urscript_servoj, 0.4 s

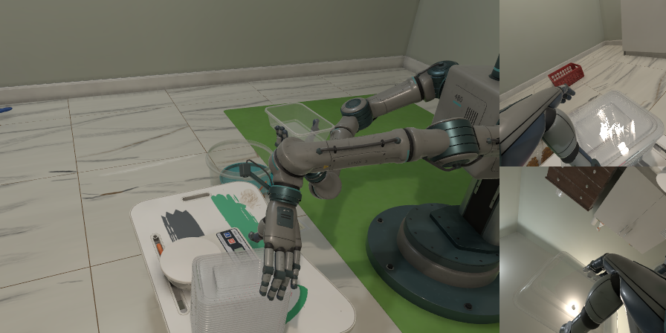R joints 62 13 90 70 121 -95 -12, 614 28 556, 2 -7 100, 95 31 0, 93, tips 14 -10 122, 21 101 120, 4 100 123, -12 101 121, -29 102 98. L joints 101 14 40 26 70 82 -93, 770 374 427, 34 4 -94, -1 -100 -4, 93, tips 15 35 107, 21 -127 102, 4 -128 106, -12 -129 103, -31 -122 80. Torso joints 246. Camera 902 923 1002, -16 -84 -52, -99 15 6
servoj([1.0810, 0.2273, 1.5666, 1.2264, 2.1190, -1.6551, -0.2008]) # right
rq_move(0) # right
set_thumb([0.014, -0.010, 0.122]) # right
set_index([0.021, 0.101, 0.120]) # right
set_middle([0.004, 0.100, 0.123]) # right
set_ring([-0.012, 0.101, 0.121]) # right
set_little([-0.029, 0.102, 0.098]) # right
servoj([1.7573, 0.2480, 0.7016, 0.4559, 1.2261, 1.4382, -1.6277]) # left
rq_move(0) # left
set_thumb([0.015, 0.035, 0.107]) # left
set_index([0.021, -0.127, 0.102]) # left
set_middle([0.004, -0.128, 0.106]) # left
set_ring([-0.012, -0.129, 0.103]) # left
set_little([-0.031, -0.122, 0.080]) # left
set_torso([0.246])

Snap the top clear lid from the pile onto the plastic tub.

rq_move(36) # right
set_thumb([0.013, 0.011, 0.124]) # right
set_index([0.021, 0.096, 0.122]) # right
set_middle([0.005, 0.094, 0.123]) # right
set_ring([-0.012, 0.099, 0.122]) # right
set_little([-0.029, 0.103, 0.097]) # right
servoj([1.7321, 0.2482, 0.7044, 0.4548, 1.2239, 1.4169, -1.6024]) # left
set_thumb([0.015, 0.034, 0.107]) # left
